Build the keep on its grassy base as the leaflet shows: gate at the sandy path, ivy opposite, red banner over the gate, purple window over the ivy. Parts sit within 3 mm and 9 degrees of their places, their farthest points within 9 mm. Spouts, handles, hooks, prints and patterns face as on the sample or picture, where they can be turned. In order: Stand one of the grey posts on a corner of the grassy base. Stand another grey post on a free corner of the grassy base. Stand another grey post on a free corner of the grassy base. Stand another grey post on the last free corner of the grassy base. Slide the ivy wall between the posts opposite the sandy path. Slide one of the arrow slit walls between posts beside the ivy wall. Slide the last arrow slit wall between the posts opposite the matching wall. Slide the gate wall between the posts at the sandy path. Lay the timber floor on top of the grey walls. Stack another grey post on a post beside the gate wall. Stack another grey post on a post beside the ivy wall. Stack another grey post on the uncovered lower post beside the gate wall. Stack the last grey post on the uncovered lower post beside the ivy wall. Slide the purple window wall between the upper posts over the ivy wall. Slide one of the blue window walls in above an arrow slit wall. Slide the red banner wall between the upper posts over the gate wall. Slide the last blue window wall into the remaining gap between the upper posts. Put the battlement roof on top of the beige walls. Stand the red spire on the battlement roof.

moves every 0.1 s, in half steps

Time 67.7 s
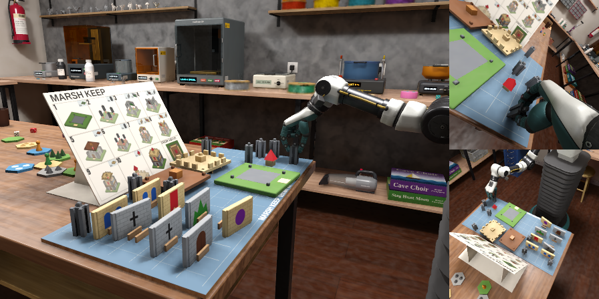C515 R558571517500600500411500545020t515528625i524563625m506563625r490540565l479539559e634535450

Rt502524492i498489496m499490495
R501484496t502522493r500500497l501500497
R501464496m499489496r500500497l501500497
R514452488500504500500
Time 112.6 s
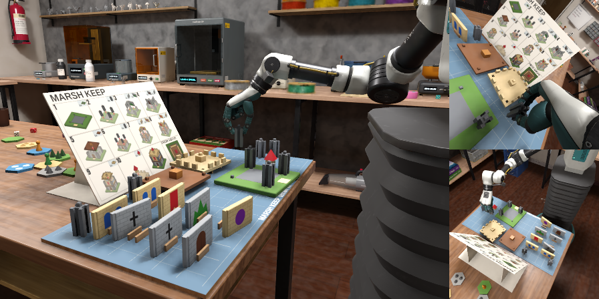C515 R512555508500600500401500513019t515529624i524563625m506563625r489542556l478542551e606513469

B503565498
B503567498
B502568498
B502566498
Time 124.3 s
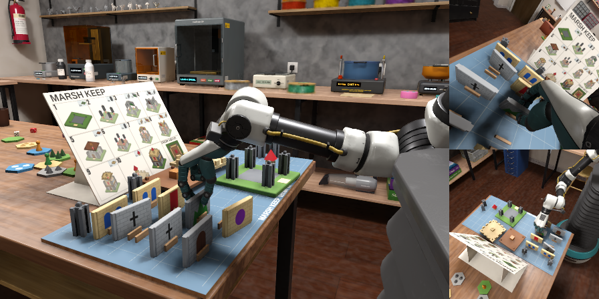C515 R487571418501600500410501544012t515533624i524560626m506560625r490540566l479539560e582536377

Rt500503500i500495500m500495500
Rt500504500
Rt500505499i499496499m500498499
Rt501514495i498492497m499494497r500500498l500500498
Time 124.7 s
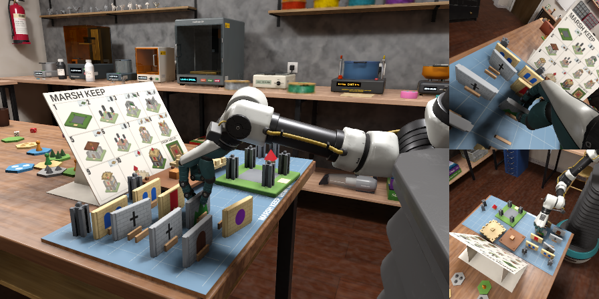C515 R487571418501600500410501544008t515534625i524557626m507558626r490540566l479539560e582536377

R501486498t502520492i498489496m499491495r500500497
R501468498t502515494i499492496m499493496l501500497
R503442505502500501500t501514495i499491497m500492497r500500497
R508422517502502501500m500493497r500500497l501501497
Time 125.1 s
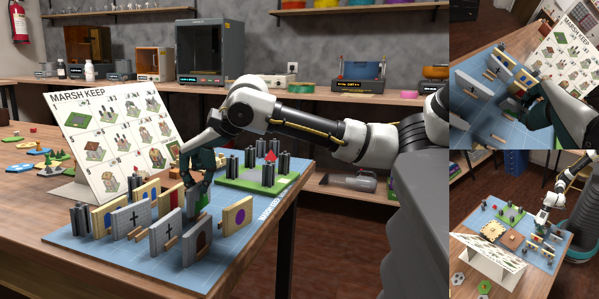C515 R487563419500600500410500544007t515535624i524557625m506557625r490540563l480539557e582534380

R516420538504502499500t502515495m500492497r500500497
R527438562505504497500r500500497l500500498
R534456581505504497500t502514496m499493497r500500497l500500498
R536470590505504497500t501513496i498492497l500500498
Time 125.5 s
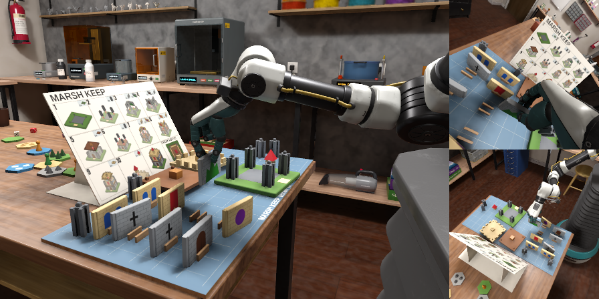C515 R493552434502600504411500546007t515535624i524556626m506557625r490539559l479539554e589520395

R536476588505502497500t501512496i498493497m499494497r500501498l500501498
R536478590505502497500t501511497i499494498m500495498r500501498
R538478590505504497500l500501499
R538480589505504497500t501510497r499501499l500501499
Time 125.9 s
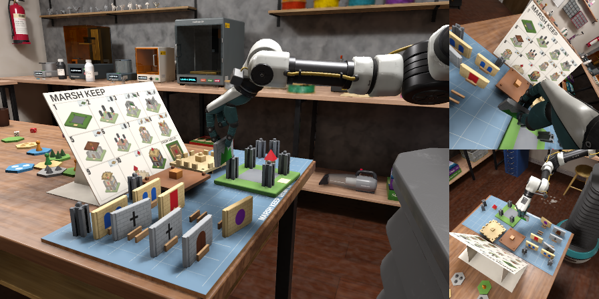C515 R501548454504600507413501549007t515534624i524556626m507557626r491540557l479541552e594505406

R538480590505504497500
R536480588505504497500t501509497i498495498m499495498r500501499l500501499
R535482586505504497500t501508498m499496498r500502499
R534488583505502497500
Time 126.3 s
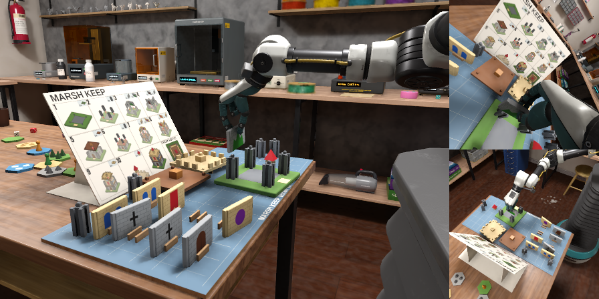C515 R509545474507599509414501551008t515534624i523556626m506557625r490542556l478542551e593498409

R528500567505502497500
R520514539t502510497
R510516515
R503506503
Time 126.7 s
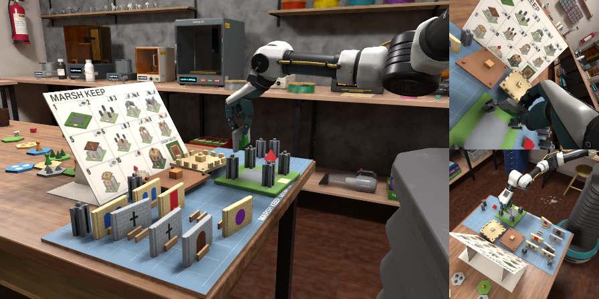C515 R513549483508599511414501551007t515534624i523556626m506557625r490543556l478542551e587501409

R501498498t501509497
Rm500496498
Rt501510497
Rt501511497i499494498m500495498
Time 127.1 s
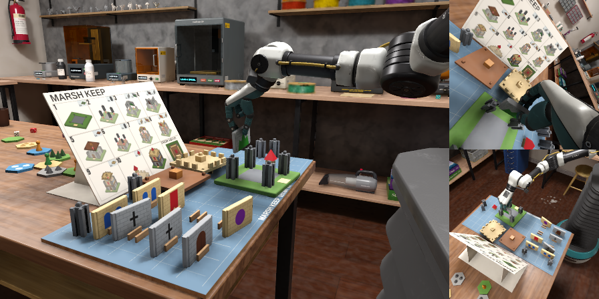C515 R513549483508599511414501551007t515534624i523556626m506557625r490543556l478542551e587502408

Rt501512497
hold
Rt501511497
Rt501510497
Rt501508497i499495498m499496498
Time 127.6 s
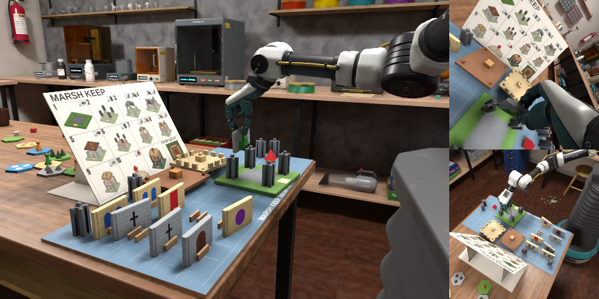C515 R513549483508599511414501551007t515534625i524557626m507557626r490543556l478542551e587502408

hold
Rt500507498i500496499l500500501
R504494495t501509498i499495499r500500501
Rt501512496i499494498m500495497
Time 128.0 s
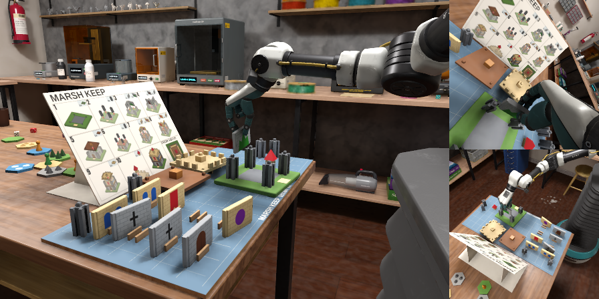C515 R513549483508599511414501551008t515534624i524557626m506557625r490542557l478542552e587501408

Rr500501500
Rt501510497m500495498l500500499
hold
Rt501512497i499493498
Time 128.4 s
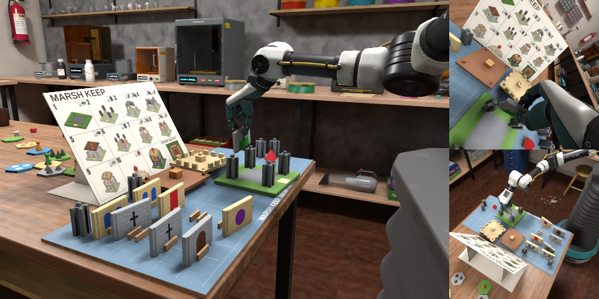C515 R513549483508599511414501551007t515534624i524556626m506557625r490543556l478542551e587501408

R501500498502502501500i499494498
R501506498504504501500t501511497r500500499
R501512498t501510497
R501510498t501508497i499495498m500496498l501500500
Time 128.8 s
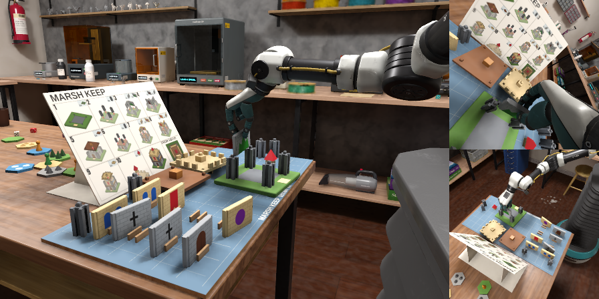C515 R513551483507599512415500553007t515534625i524556626m506557626r490543556l478542551e587503408

R501508496t500507498i499496499r500499501l501500501
R501504496t500506498m500497498
R502500494499502502500t501508498r500499502l501499502
R500496494498502501500
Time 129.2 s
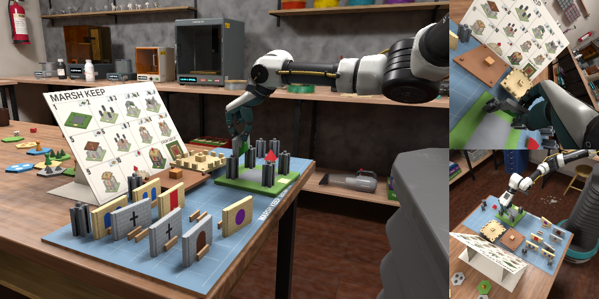C515 R513553483507599512416499554008t515534624i524556626m507557625r490542557l479541552e587504407

R501496496495500503500
R502496501494500505500
R505498504492500506500
R505498504489500507500
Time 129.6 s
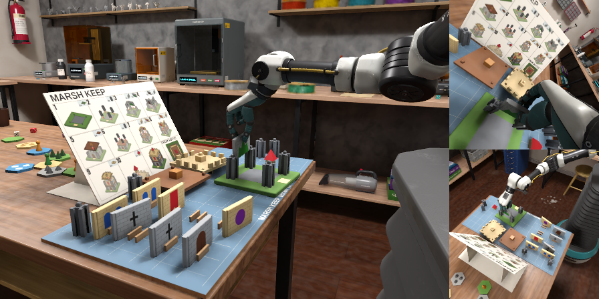C515 R513554484503600506416500554008t515534624i524557626m507557625r490542558l479541553e586503407

R507500504489500507500
R507504504490500505500
R504516501
R501530496
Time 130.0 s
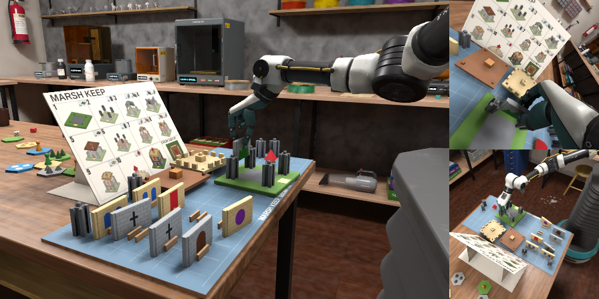C515 R513558485500600500416500554008t515534624i524557626m507557625r490542558l479541553e583503408

R501542496
R501546496
R501534496
R501518496
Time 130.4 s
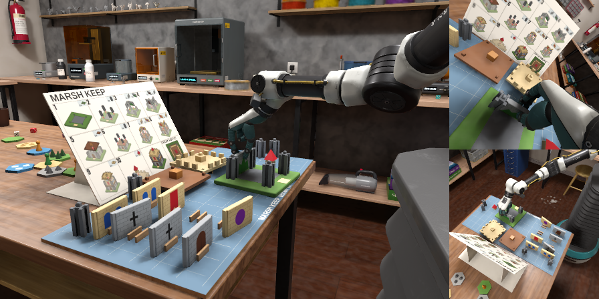C515 R514567485500600500416500554008t515534625i524556626m507557625r490542558l479541553e578508405

R501504496
R501500496
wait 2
Rt500506499i499497499m500498500
R501496496t500502500i500499500m500499500
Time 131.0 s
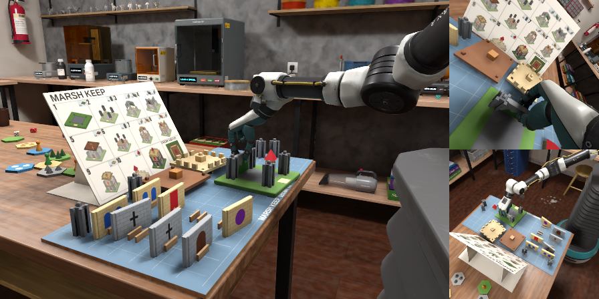C515 R513567485500600501416500554008t515534625i524556626m507557625r490542558l479541553e577508405

R501490496t500499500i500501500m500501500
R501482496t500497500i500503500m500503500
R501466496t500495499i500505499m500505499
R500450492t500492499i500510499m500508500r500500502l500499502
